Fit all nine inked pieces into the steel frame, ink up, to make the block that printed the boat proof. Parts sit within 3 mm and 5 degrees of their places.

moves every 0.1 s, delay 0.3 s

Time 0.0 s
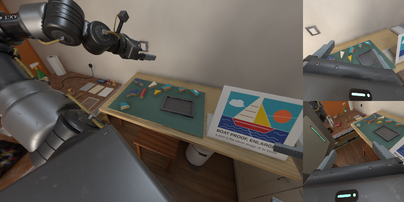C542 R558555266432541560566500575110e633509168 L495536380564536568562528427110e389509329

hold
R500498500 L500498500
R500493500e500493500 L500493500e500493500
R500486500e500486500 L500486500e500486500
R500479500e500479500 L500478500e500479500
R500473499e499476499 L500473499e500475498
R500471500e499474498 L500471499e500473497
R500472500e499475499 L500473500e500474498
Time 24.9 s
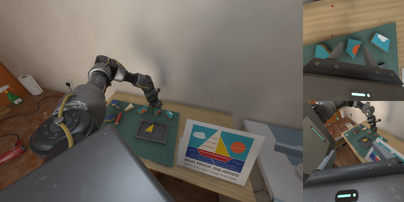C542 R558554266432541560566500575110e633508168 L513656403525593527573500432062e446557373

L500508500
hold
hold
L500500500
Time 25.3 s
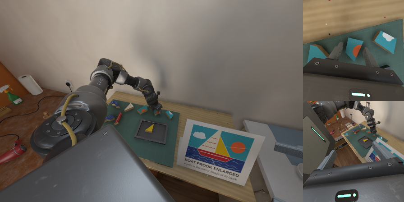C542 R558554266432541560566500575110e632508168 L513662402525593527573500432062e448560373

L500500500500500499460
L500501500500500499460
L499500500500500500460
L500500500500500500460
L500500500500500500490
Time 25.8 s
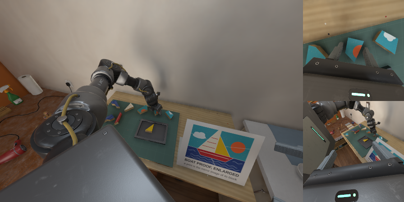C542 R558554266432541560566500575110e632508168 L513663402525593527573500432055e447560373

L500500500500500500490
L500499500500500500490
hold
hold
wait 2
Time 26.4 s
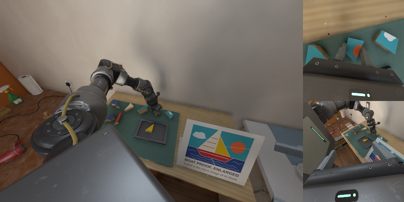C542 R558554266432541560566500575110e633508168 L513663402525593527573500432041e447560373

L500493499
L499486499500499500500
L497479495498493501500
L493478490497485502500
L489480484495474501500e501487501
L486485479495467500500
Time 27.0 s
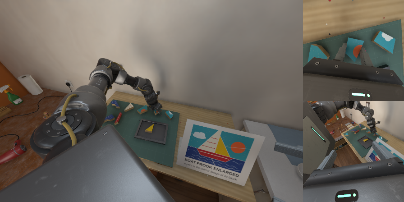C542 R558554266432541560566500575110e633508168 L513657401524593527577499436041e446558373

L485488476496463497500
L485491475497461494500
L485493476497461490500
L485495475497462488500
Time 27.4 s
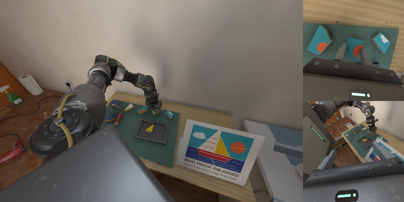C542 R558554266432541560566500575110e633509168 L508652395514595529594496467041e445555373

L485496475496462487500
L485497474495462488500e489499498
L485498475493462492500
L485499475492463496500
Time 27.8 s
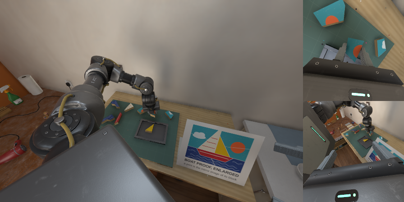C542 R558554266432541560566500575110e633509168 L502650384513594532595480522041e440556372

L486501477492465501500
L487502478492468504500
L487502480493470508500e534491506
L487502481493472510500e539484506
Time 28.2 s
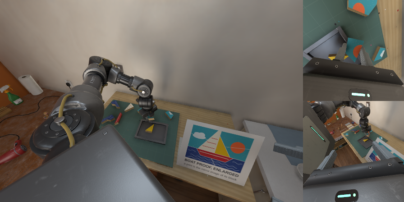C542 R558555266432541560566500575110e633509168 L497650376505596528577478560041e441555372

L487501483495474513500e544484505
L488502484496475514500e543488503
L489502486498478513500e541492501
L491504488499481512500e536497500
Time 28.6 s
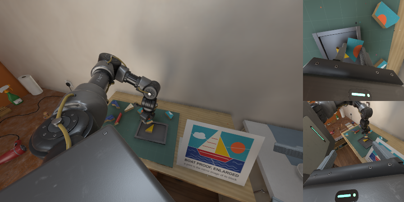C542 R558554266432541560566500575110e633508168 L491650368483597517548493588041e454551374

L492505491500486509500
L494507493500491507500
L497507496500495503500
L499506498
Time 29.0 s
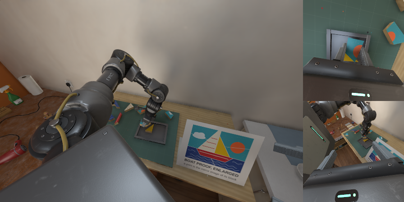C542 R558555266432541560566500575110e632508168 L488652364467594510528499596041e467550374

L500504500
L500503500500500500500
hold
hold
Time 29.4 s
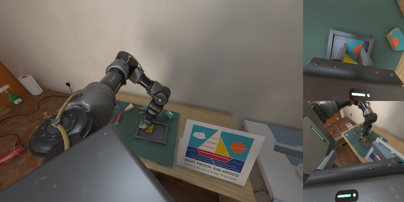C542 R558554266432541560566500575110e633508168 L487654363464593509524500597041e469552373

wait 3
L500501500500501500500
L500503500
L500506499
L500509499
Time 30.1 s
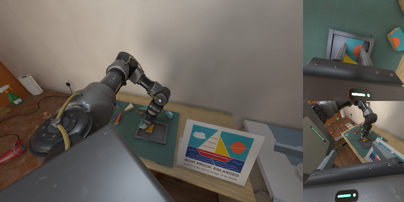C542 R558554266432541560566500575110e633508168 L487655363464593509524500597041e469552373

L500511500
L500512500
L499511499
L499509498501501500500
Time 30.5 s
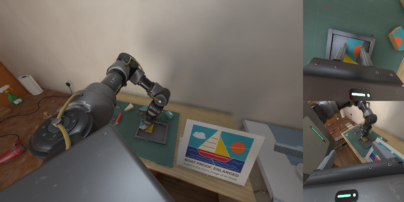C542 R558554266432541560566500575110e633508168 L488657363464593509525500597041e470554373

L498506497
L498503497
L498501497
hold
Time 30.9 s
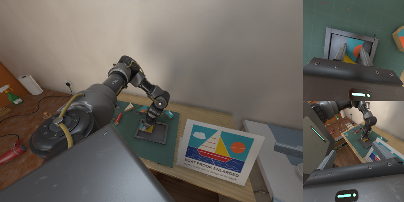C542 R558554266432541560566500575110e633508168 L487662363464593510526499597041e471557373

hold
hold
hold
hold
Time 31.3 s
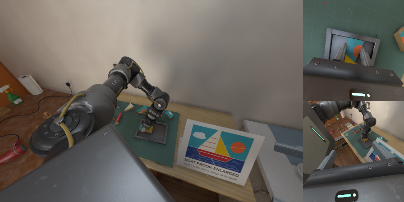C542 R558554266432541560566500575110e633508168 L487662362464593510526499597041e471557373

L500500501
L499501501
hold
hold
L500501500500500500510
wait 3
L499496500
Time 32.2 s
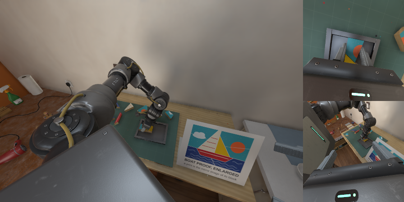C542 R558554266432541560566500575110e633508168 L487662362464593510526500597050e471557373

L499489500
L500481504501501498500
L500476511502504495500
L500477520503507491540
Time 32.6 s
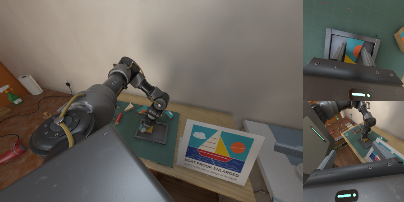C542 R558554266432541560566500575110e633508168 L486661362464593510526500597051e470557373

L500481528505510486540e455481502
L499486534507513484540
L499489538508515483540
L498491544508517487528e439504492
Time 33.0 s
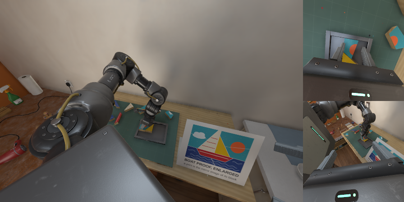C542 R558554266431541560566500575110e632508168 L487653367472595514531495595060e459550374

L496492554507519493500
L492495559504520503500
L490498560500518513500
L491502553497515519500
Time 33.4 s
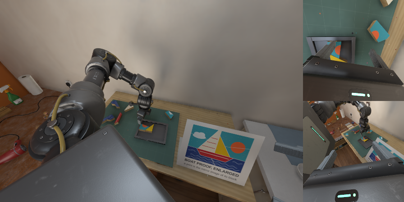C542 R558554266432541560566500575110e633508168 L487649382495596527547479586110e438549372

L492504545496512520500
L494507533497509516500
L495510523498507511500
L496511513499504507500
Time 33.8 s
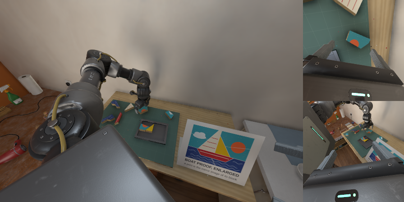C542 R558554266432541560566500575110e633508168 L482649405484595528569491572110e445549373

L497510506500502503500e507511500
L499507502
L500505500
L501503500
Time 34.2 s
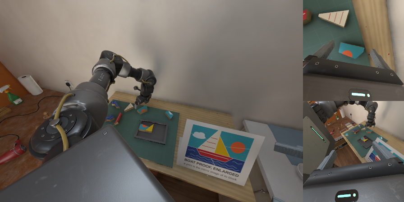C542 R558554266432541560566500575110e633508168 L481653412476593527574500567110e454552374

hold
hold
hold
L500505498
